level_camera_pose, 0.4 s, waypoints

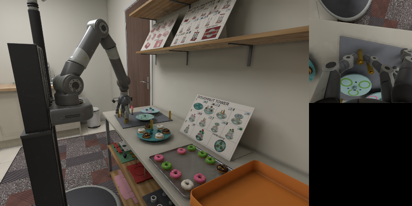R -235 414 1237, 0 100 1, -54 -1 84, 13, tips 0 -20 175, 30 115 165, 0 16 177, -30 112 167. Base. Camera 1246, 0 24 97, 100 0 0
R441603559500600501446499584013t500500500i500500500m500500500r500500500 B500500500

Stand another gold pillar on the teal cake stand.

R442598558500600501446499584000t500508497i500487508m500487495r500492505
